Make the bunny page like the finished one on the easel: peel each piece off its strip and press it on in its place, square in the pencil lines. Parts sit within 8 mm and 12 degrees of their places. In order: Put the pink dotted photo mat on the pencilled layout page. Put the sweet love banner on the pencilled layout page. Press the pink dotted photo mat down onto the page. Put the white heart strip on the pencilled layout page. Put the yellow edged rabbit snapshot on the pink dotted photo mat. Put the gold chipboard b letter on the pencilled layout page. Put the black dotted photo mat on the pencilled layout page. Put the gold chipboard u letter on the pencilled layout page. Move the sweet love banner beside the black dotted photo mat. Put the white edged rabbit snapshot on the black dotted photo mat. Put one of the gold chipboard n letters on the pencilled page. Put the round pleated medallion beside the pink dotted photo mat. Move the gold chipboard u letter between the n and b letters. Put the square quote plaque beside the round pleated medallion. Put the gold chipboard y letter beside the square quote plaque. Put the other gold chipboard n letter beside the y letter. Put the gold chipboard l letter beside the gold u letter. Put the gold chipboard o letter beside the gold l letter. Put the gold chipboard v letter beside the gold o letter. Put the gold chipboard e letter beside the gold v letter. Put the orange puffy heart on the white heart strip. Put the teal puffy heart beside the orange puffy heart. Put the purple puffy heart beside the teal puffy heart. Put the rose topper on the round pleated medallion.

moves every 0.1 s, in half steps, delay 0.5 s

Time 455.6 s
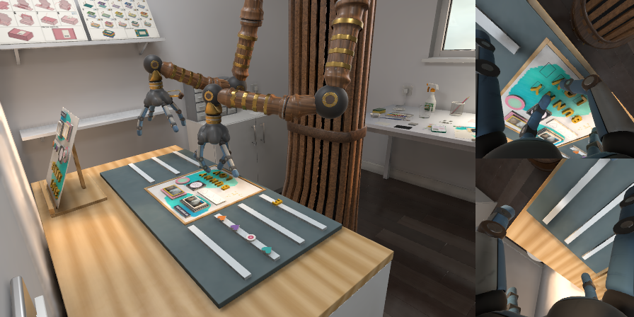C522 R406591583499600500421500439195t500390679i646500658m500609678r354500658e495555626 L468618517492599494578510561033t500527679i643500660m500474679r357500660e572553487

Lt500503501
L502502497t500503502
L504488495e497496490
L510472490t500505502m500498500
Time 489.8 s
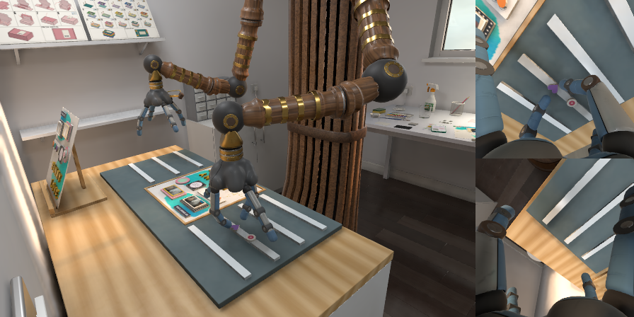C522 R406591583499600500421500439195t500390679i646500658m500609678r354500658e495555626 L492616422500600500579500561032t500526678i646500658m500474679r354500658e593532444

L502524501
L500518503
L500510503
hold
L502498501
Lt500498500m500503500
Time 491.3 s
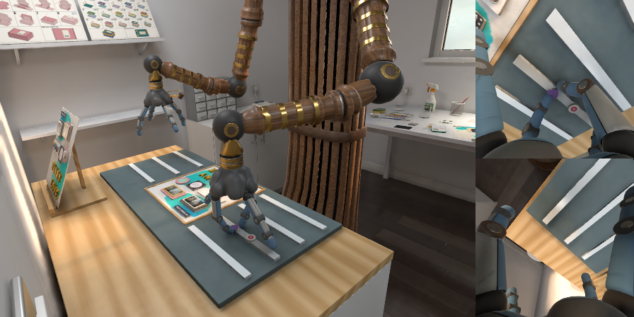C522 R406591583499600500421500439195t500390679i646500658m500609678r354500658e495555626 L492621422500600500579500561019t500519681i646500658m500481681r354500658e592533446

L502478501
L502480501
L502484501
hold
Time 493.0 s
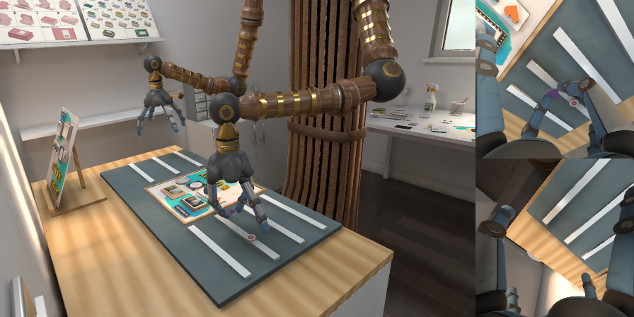C522 R406591583499600500421500439195t500390679i646500658m500609678r354500658e495555626 L488611430500600500580500560020t500520678i635500666m500480678r365500666e591533446

L457502596e451510525
L458502594e447508527
L461506591e448506528
L466514580e454506528
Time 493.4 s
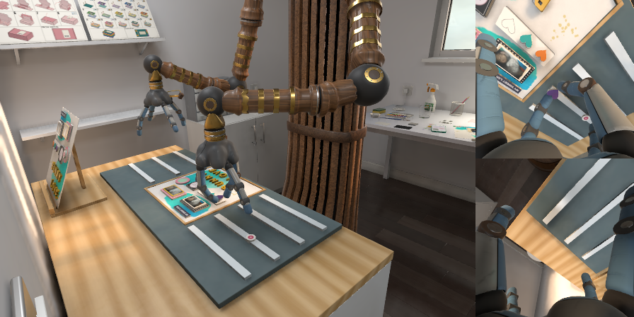C522 R406591583499600500421500439195t500390679i646500658m500609678r354500658e495555626 L477611453500600500580500559020t500520678i635500666m500480678r365500666e582536450

L473518565e461506525
L484520538e475504516
L495516516
L502508504
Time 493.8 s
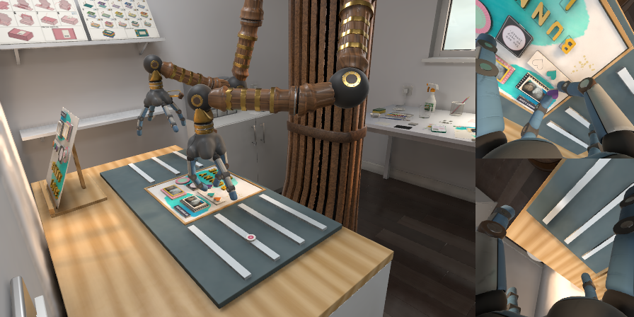C522 R406591583499600500421500439195t500390679i646500658m500609678r354500658e495555626 L467612473501600500581500559020t500520678i635500666m500480678r365500666e571538456

L503502500
hold
hold
L503508500
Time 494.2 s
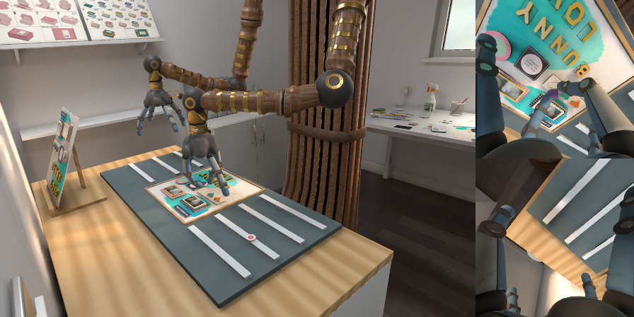C522 R406591583499600500421500439195t500390679i646500658m500609678r354500658e495555626 L464616481500600500581500559020t500520678i635500666m500480678r365500666e566539460

L504516501
L504518501
L503514500i499500500m500502499
Lt500499500m500501500
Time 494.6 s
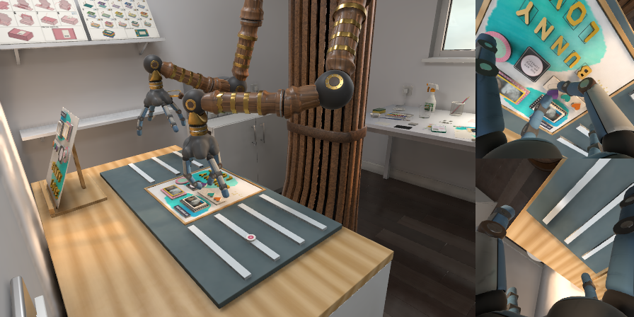C522 R406591583499600500421500439195t500390679i646500658m500609678r354500658e495555626 L464616481500600500581500559020t500520678i635500666m500480678r365500666e566539460

L503500500t500501500i501500500m500499500
Lt500502500m500498500
Lt500502500m500497500
Lt500502500
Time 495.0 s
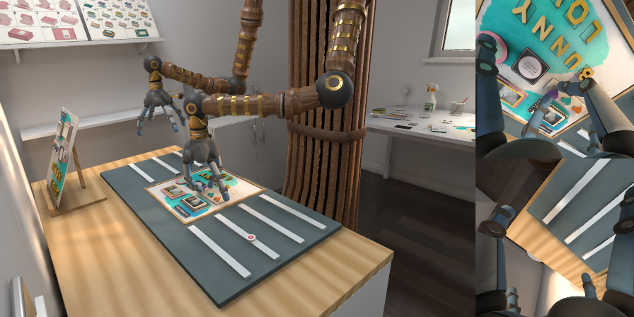C522 R406591583499600500421500439195t500390679i646500658m500609678r354500658e495555626 L464620481500600500581500559020t500520678i635500667m500480678r365500666e566539461

L503498500t500501500
L503486500498500503500i499500500
L501476498495500506500i501500499m500499500r499500499
L489482489491500511500t500501500i505500496m500499500r494500496
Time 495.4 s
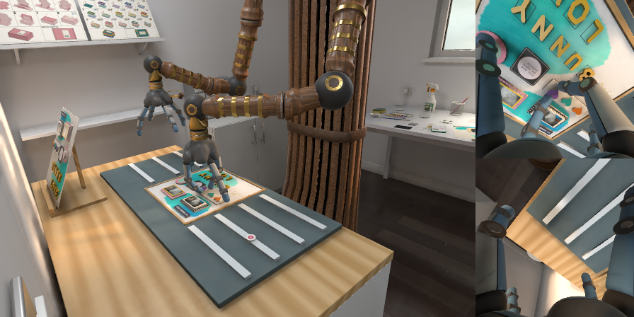C522 R406591583499600500421500439195t500390679i646500658m500609678r354500658e495555626 L464620481500600500581500559023t500522679i636500666m500479678r365500666e566540461

L477494480490500513500i507500495r492500494
L481500483494500508500r492500494
L490504490i505500496m500499500r495500496
L498510496499500502500i506500495r496500497
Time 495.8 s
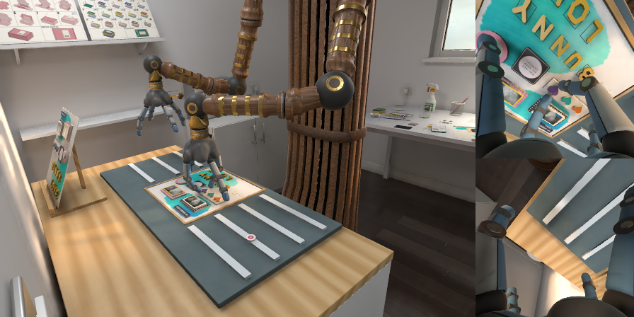C522 R406591583499600500421500439195t500390679i646500658m500609678r354500658e495555626 L463617480497600498581504559026t500523679i632500669m500477678r365500666e568540461

L501512498i506500494e494496498
Li505500495
L502506501i504500496
Lt500502502i503500497
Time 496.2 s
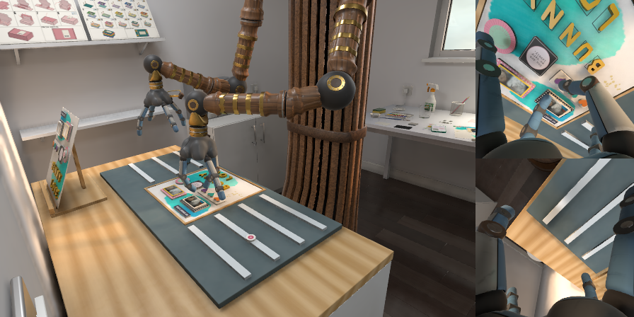C522 R406591583499600500421500439195t500390679i646500658m500609678r354500658e495555626 L459618477492599494580510559028t500524679i640500663m500476678r356500659e567539461

Li503500497
L501502498t500503502
L502490497t500504502i503500497
L507474490t500506502i506500495m500498500
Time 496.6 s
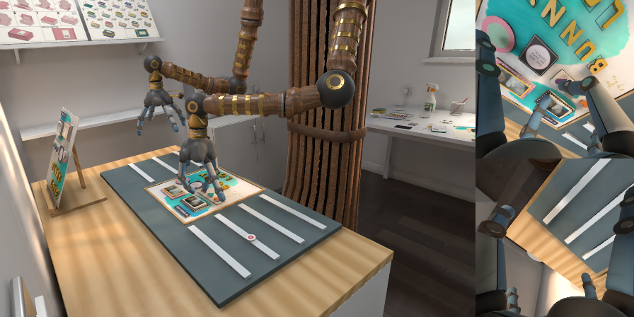C522 R406591583499600500421499439195t500390679i646500658m500609678r354500658e495555626 L459619477492599494580510559027t500522677i642500662m500476678r354500658e567539460

L523462467501498498500t500503500
L541464440504498495500t500501499i505500496e530490470
L550476425504498495500t500499499i503500497e538488466
L552486419504498495500e539488469
L550494418505498494500e535488474
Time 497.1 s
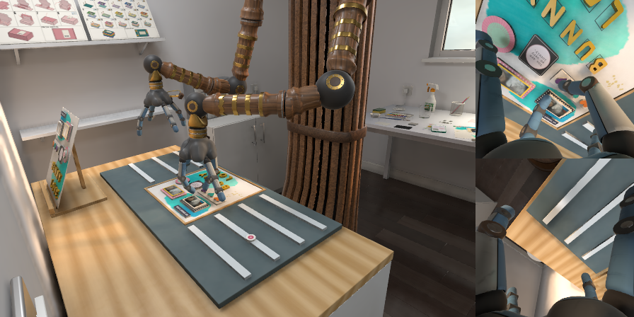C522 R406591583500600500421500439195t500390679i646500658m500609678r354500658e495555626 L459616476492599494580510559031t500526680i640500663m500476678r354500658e568539459

L551498421505498494500e532486474
L551498421505498494500
L552498419503498492500
L551500421
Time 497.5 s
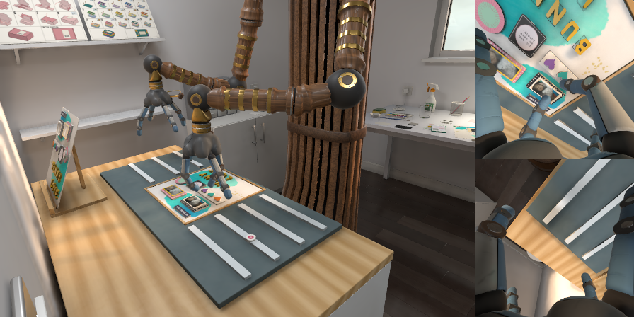C522 R406591583499600500421500439195t500390679i646500658m500609678r354500658e495555626 L468611464494600495580507560033t500527679i645500659m500474678r354500658e577537453

L551498421e535486477
L554498420500500500500e537484475
L554498420e534484478
L551502423e529484482
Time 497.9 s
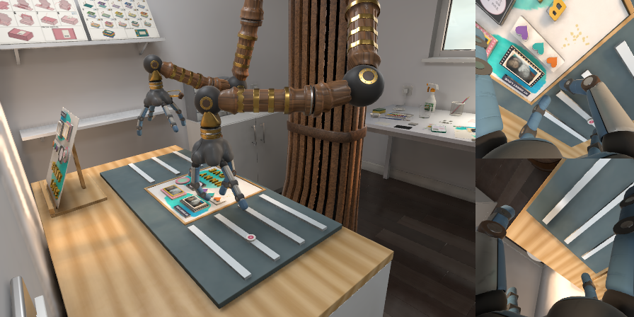C522 R406591583499600500421500439195t500390679i646500658m500609678r354500658e495555626 L478610446498600499579502561033t500527679i646500657m500474678r354500658e585535449

L550506422e526484482
L544514430
L535520444
L524518465
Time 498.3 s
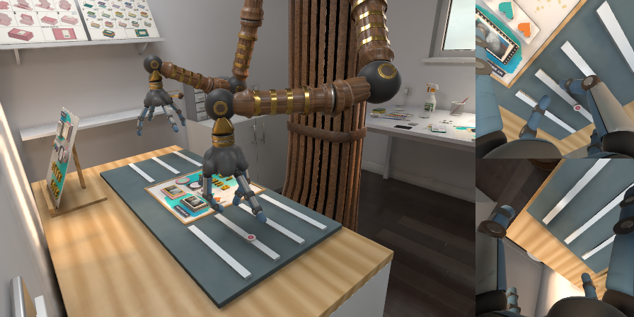C522 R406591583499600500421500439195t500390679i646500658m500609678r354500658e495555626 L490611428500600500579500561033t500527679i646500657m500474678r354500658e594532444

L512514484
L504508498
hold
hold
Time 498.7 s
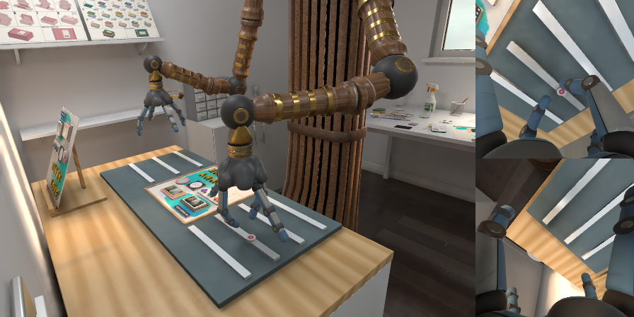C522 R406591583499600500421500439195t500390679i646500658m500609678r354500658e495555626 L500614411500600500579500561033t500527679i646500657m500474678r354500658e599530442

hold
hold
L500512503
L500522503
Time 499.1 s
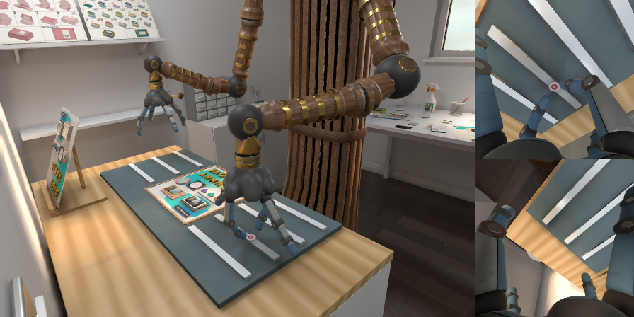C522 R406591583499600500421500439195t500390679i646500658m500609678r354500658e495555626 L502616408500600500579500561033t500527679i646500657m500474678r354500658e600530442

L502524504
L500518503
L502510501
hold
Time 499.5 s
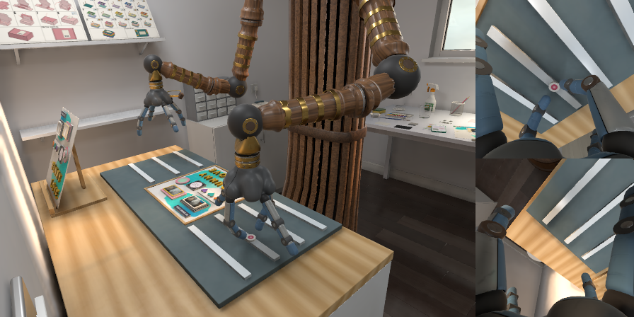C522 R406591583499600500421500439195t500390679i646500658m500609678r354500658e495555626 L502618409500600500579500561033t500527679i646500657m500474678r354500658e599530442

hold
Lt500497500m500502500
Lt500495500m500504500
Lt500495500
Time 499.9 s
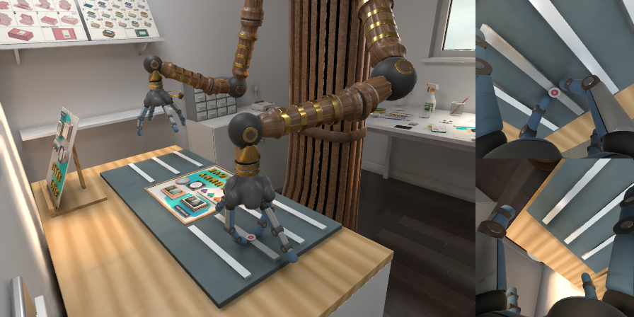C522 R406591583499600500421500439195t500390679i646500658m500609678r354500658e495555626 L501622409500600500579500561033t500527679i646500657m500474678r354500658e598531443

Lt500495500m500504500
Lt500495500m500504500
Lt500500499m500505500
Lt500497498i498500502m500504498r501500501
Li494500505r503500503
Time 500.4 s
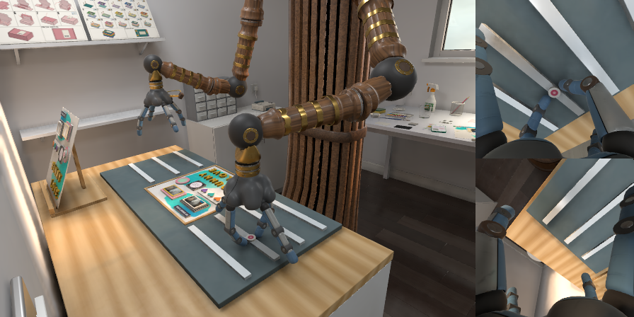C522 R406591583499600500421500439195t500390679i646500658m500609678r354500658e495555626 L502621409500600500579500561027t500523679i646500657m500476679r354500658e598531443

Lt500495499i493500506m500504498r505500504
L500492503i494500505m500504498r505500504
L500486503i494500504
L503482502r505500504
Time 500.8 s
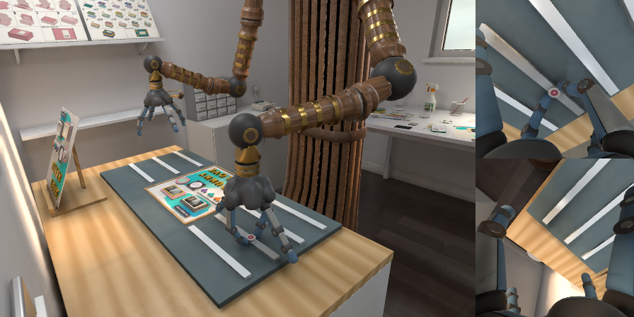C522 R406591583499600500421500439195t500390679i646500658m500609678r354500658e495555626 L502621409500600500579500561023t500521679i646500657m500478680r354500658e598531443

L503480502t500497498i497500502r505500504e499490489
L502480501
L500484500
L502490501
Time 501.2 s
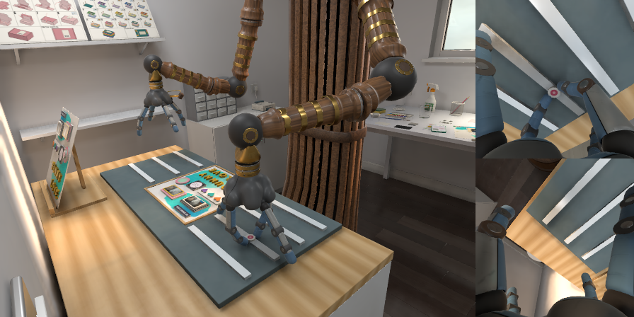C522 R406591583499600500421500439195t500390679i646500658m500609678r354500658e495555626 L501621409500600500579500561022t500520679i639500663m500478679r360500662e599531443

hold
hold
hold
L497484508
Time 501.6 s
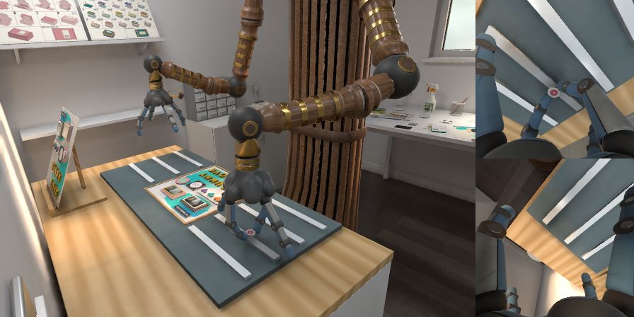C522 R406591583499600500421500439195t500390679i646500658m500609678r354500658e495555626 L502617409500600500579500561022t500520679i635500666m500478679r364500666e600530442

L491472518
L476472542
L460482565
L448490584e458508508
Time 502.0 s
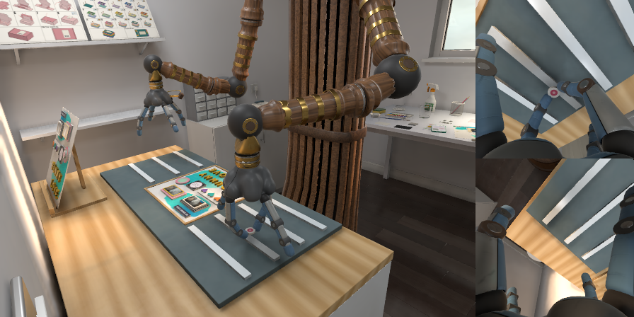C522 R406591583499600500421500439195t500390679i646500658m500609678r354500658e495555626 L502616409500600500579500561022t500520679i635500666m500478679r365500666e600530442

L444494593e454508510
L443496595e448512515
L444498593e445514519
L444498593e444510520
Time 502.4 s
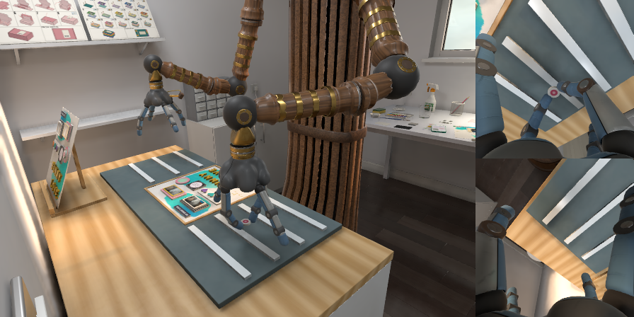C522 R406591583499600500421500439195t500390679i646500658m500609678r354500658e495555626 L495611419500600500579500561022t500520679i635500666m500478679r365500666e597531443

L444500593e441508521
L444500593e439506521
L444498593e437506523
L444498593e435502526
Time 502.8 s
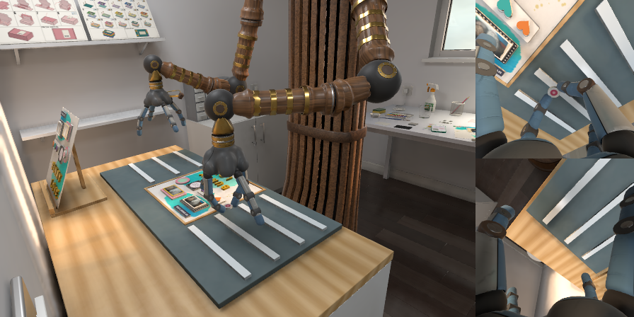C522 R406591583499600500421500439195t500390679i646500658m500609678r354500658e495555626 L484610437500600500579500561022t500520679i635500666m500478679r365500666e587533446

L444498593e434500527
L444498593e431498528
L445500591e430496529
L445498591e428492531
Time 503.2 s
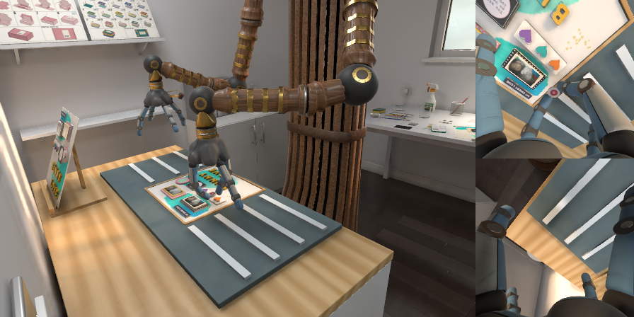C522 R406591583499600500421500439195t500390679i646500658m500609678r354500658e495555626 L471611457501600499579500561022t500520679i635500666m500478679r365500666e575535451

L445498591e429488534
L445502591e426486537
L446506590e428486541
L454512576e438488541
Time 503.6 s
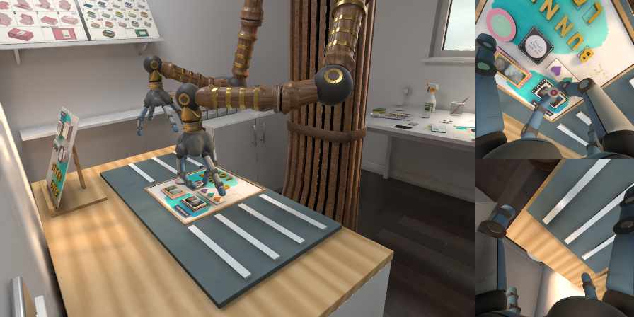C522 R406591583499600500421500439195t500390679i646500658m500609678r354500658e495555626 L458611477501600499579500561022t500520679i635500666m500478679r365500666e560535457

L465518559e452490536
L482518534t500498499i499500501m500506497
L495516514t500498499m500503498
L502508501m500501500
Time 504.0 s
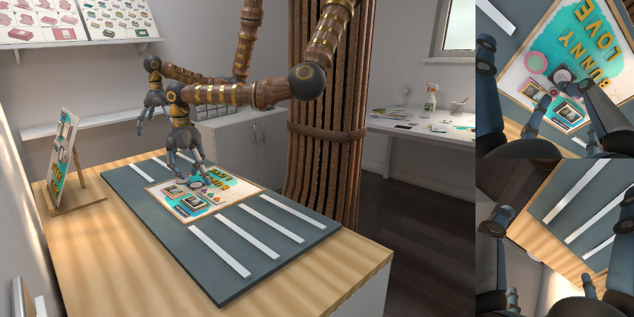C522 R406591583499600500421500439195t500390679i646500658m500609678r354500658e495555626 L445612497501600499579500561022t500520679i635500666m500478679r365500666e544532465

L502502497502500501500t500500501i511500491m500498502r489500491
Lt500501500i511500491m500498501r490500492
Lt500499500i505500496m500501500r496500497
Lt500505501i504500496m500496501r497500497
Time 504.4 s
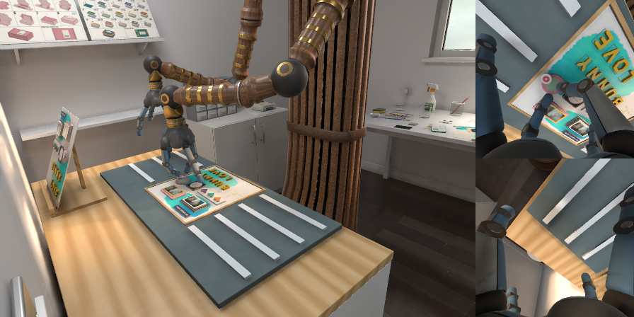C522 R406591583499600500421500439195t500390679i646500658m500609678r354500658e495555626 L440616506501600499579500561014t500517678i634500667m500483677r365500666e537531471

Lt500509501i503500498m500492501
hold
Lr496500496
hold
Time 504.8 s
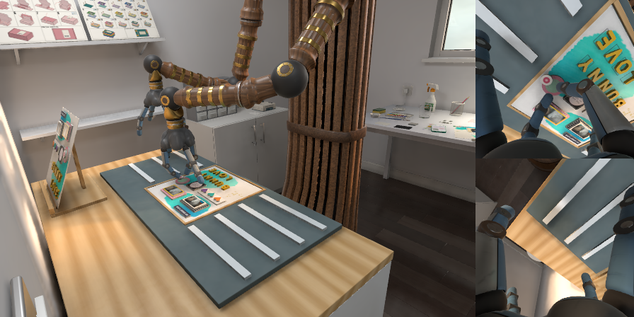C522 R406591583499600500421500439195t500390679i646500658m500609678r354500658e495555626 L440616506500600500579500561016t500517678i643500660m500482678r356500659e537531471

hold
Lr497500497
hold
hold
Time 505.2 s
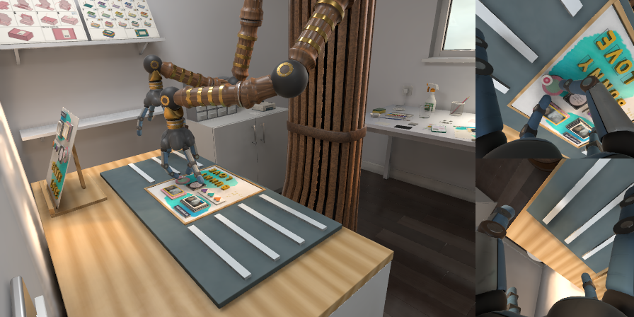C522 R406591583499600500421500439195t500390679i646500658m500609678r354500658e495555626 L440616506500600500579500561032t500526679i646500657m500474679r357500661e537531471

Lr497500497
hold
Lr497500497
Lr497500497
Lr497500497
Lr497500497
Lr497500497
L504496498r497500497
L504484498
L503474500r495500496
L503468500r494500495
L504470501
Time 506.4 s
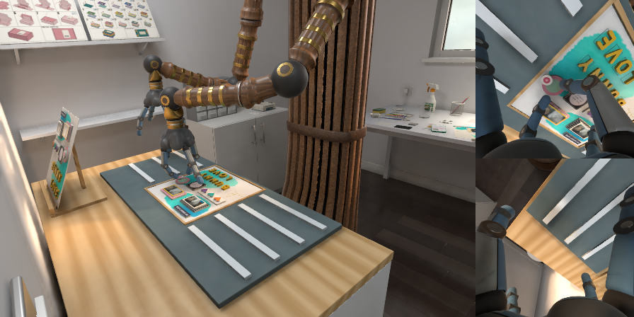C522 R406591583499600500421500439195t500390679i646500658m500609678r354500658e495555626 L440616506500600500579500561033t500526679i646500657m500474679r362500664e537531471

L503480500r495500496
Lr495500496
Lr495500496
Lr497500497
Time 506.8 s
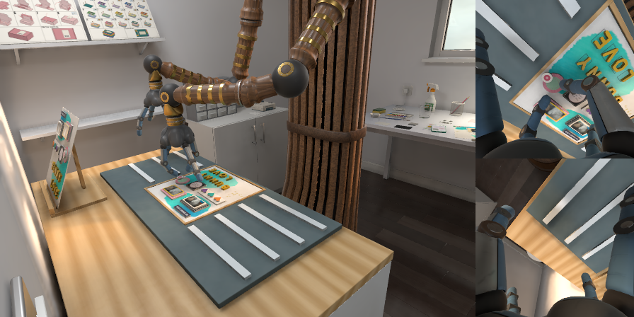C522 R406591583499600500421500439195t500390679i646500658m500609678r354500658e495555626 L440611506500600500579500561033t500526679i646500657m500474679r360500663e538530470

Lt500501500m500499500
Lt500512504m500488504
Lt500539508m500461508
Lt500558506m500437505
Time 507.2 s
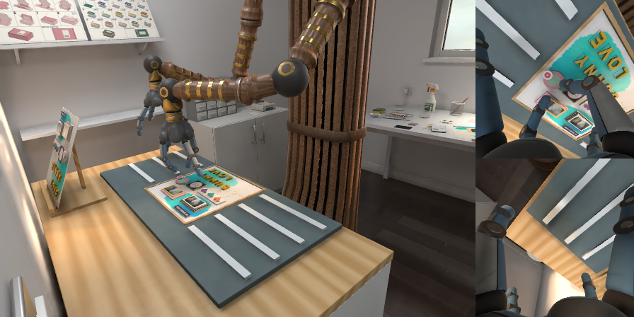C522 R406591583499600500421500439195t500390679i646500658m500609678r354500658e495555626 L440609506500600500579500561033t500526679i646500657m500474679r356500659e537530470

Lt500562498m500436498
Lt500544493m500451492
Lt500527493
Lt500512496
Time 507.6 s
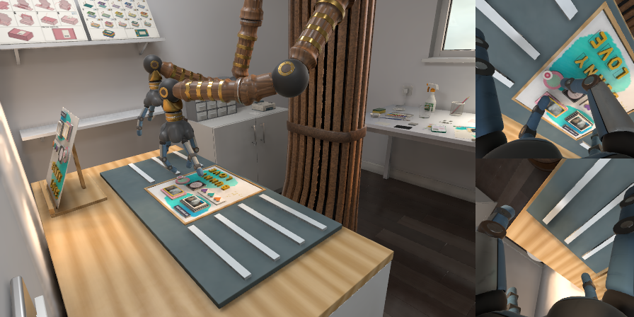C522 R406591583499600500421500439195t500390679i646500658m500609678r354500658e495555626 L440609506500600500579500561061t500542684i646500657m500460683r354500658e537530470

Lt500505498
Lt500498499m500500499
L503498502500492500500t500485500m500506500
L501498506499480502500t500486500m500512500
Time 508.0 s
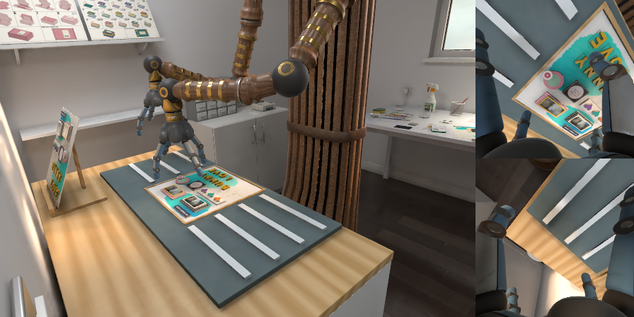C522 R406591583499600500421500439195t500390679i646500658m500609678r354500658e495555626 L440609506500600500579500561193t500607681i646500657m500394681r354500658e537530470

L498500506499472502500t500489500m500511500
L498498506500472500500t500495499m500510499e494500508
L499498504500472500500t500496500m500510500
L499498504499472502500t500496500m500511500
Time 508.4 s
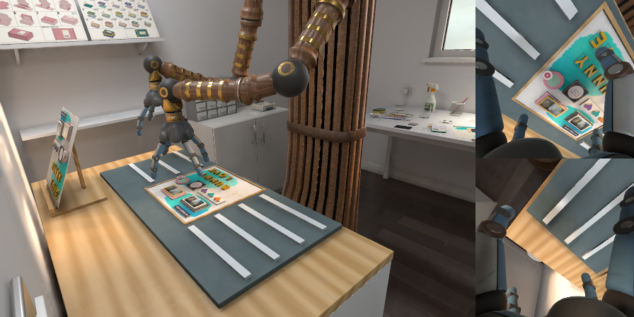C522 R406591583499600500421500439195t500390679i646500658m500609678r354500658e495555626 L440609506500600500578500563193t500606679i646500657m500393679r354500658e537530470

L500500507499472502500t500494500m500512500
L500498507499472502500t500493500m500511500
L499498504502480501500t500492500m500511500
L499500504t500492500m500512500
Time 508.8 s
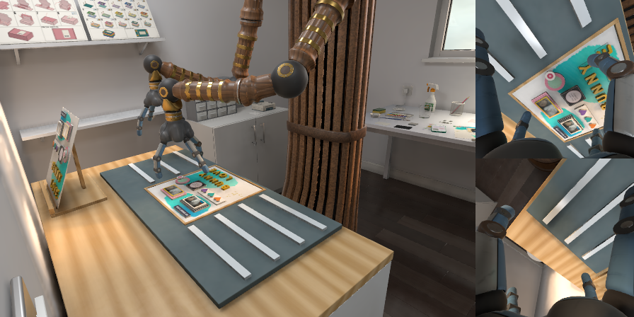C522 R406591583499600500421500439195t500390679i646500658m500609678r354500658e495555626 L439609507500600500563500578166t500593679i646500657m500407679r354500658e537531472

L498502506t500493500m500512500
L498500506t500493500m500512500
L499500504t500492500m500512500
L500502503t500492500m500512500
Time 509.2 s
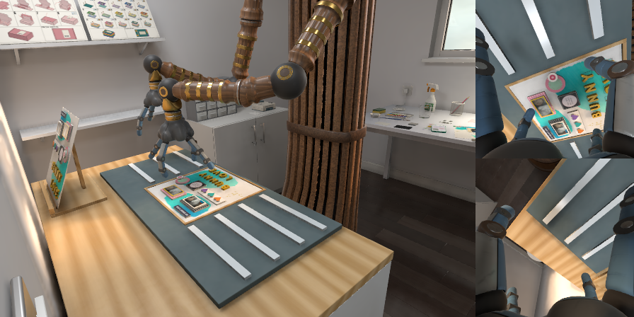C522 R406591583499600500421500439195t500390679i646500658m500609678r354500658e495555626 L438609509499600499546501589144t500585679i646500657m500421679r354500658e537533475

L500504503t500491500m500512500
L500504503t500489500m500512500
L500504503t500488500m500513499
L502506501t500488500m500513494
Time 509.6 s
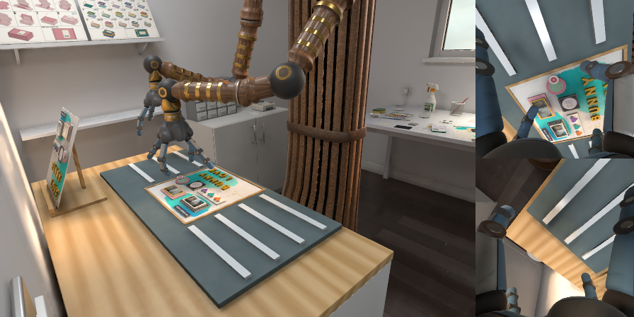C522 R406591583499600500421500439195t500390679i646500658m500609678r354500658e495555626 L437610510499600500546500589120t500576679i646500657m500435679r354500658e536533476

L502506501t500488500m500512489
L502506501t500487500m500511486
L502504501t500487495m500511489
L503504502t500487490m500511495
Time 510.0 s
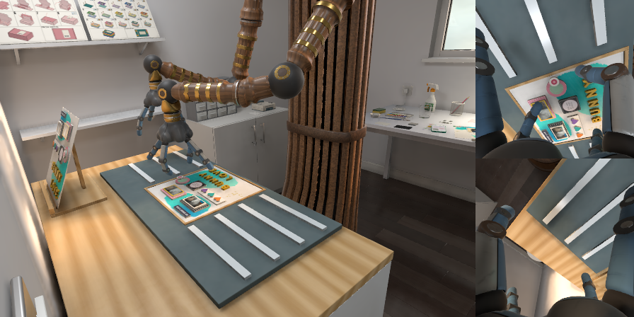C522 R406591583499600500421500439195t500390679i646500658m500609678r354500658e495555626 L436611511499600500546500589093t500563679i646500657m500450679r354500658e535532477

L503506502t500489487m500506498
L503506500t500489489m500505500
L503506500t500490494m500503500
L503506500t500492497e491492498
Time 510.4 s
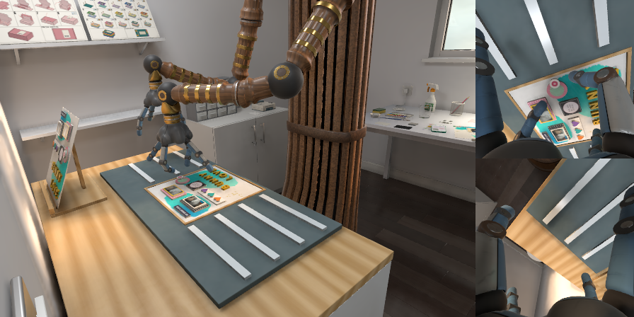C522 R406591583499600500421500439195t500390679i646500658m500609678r354500658e495555626 L436613511499600500546500589061t500546678i646500657m500466665r354500658e535533477

L503506500t500495499
L501504498t500503502m500502499
L504502501t500507502i497500502m500503498r504500504
Lt500504499i499500500m500501500r499500500
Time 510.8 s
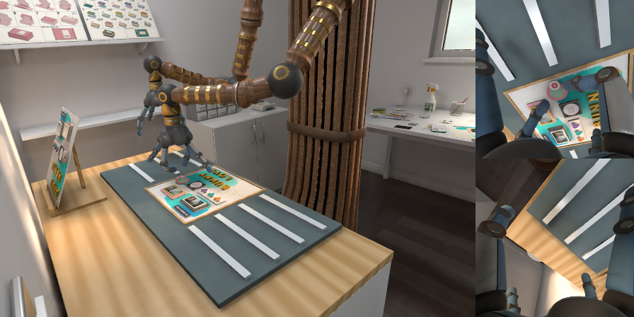C522 R406591583499600500421500439195t500390679i646500658m500609678r354500658e495555626 L436615511499600500546500589038t500531664i646500657m500473663r354500658e535533478

Lt500495498i501500499m500499500
Lt500494497i501500500m500501499r499500499
Lt500498499i501500499m500499500r499500499
Lt500499500
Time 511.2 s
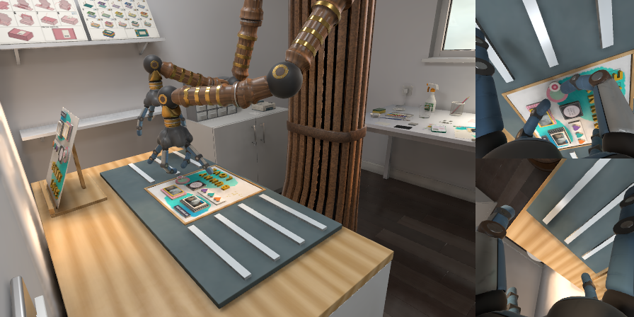C522 R406591583499600500421500439195t500390679i646500658m500609678r354500658e495555626 L436616511499600500546500589036t500531665i645500658m500475662r355500658e534532478

Lt500499500i498500501m500502500r501500500
Li499500500r502500502
L503500500t500498501i505500495m500499501r498500498
L503514500m500498501
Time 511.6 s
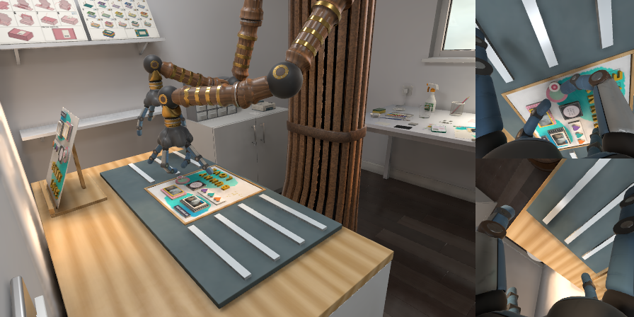C522 R406591583499600500421500439195t500390679i646500658m500609678r354500658e495555626 L436616511499600500546500589032t500527662i646500658m500476662r356500659e535532478

L504532498497500500500
L504534498r495500496
L503526500
L502516501r497500497
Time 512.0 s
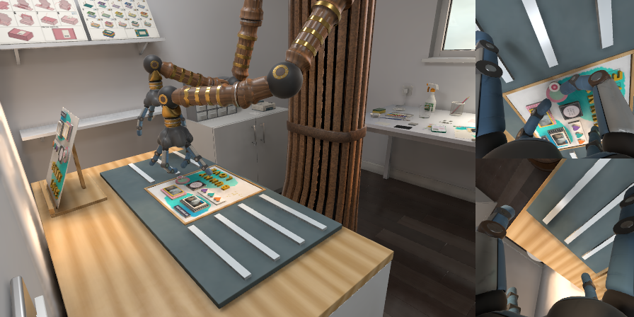C522 R406591583499600500421500439195t500390679i646500658m500609678r354500658e495555626 L436616511499600500546500589029t500526662i638500664m500477662r359500662e535532478

L504510501
L503504500
L503502500
L503498500
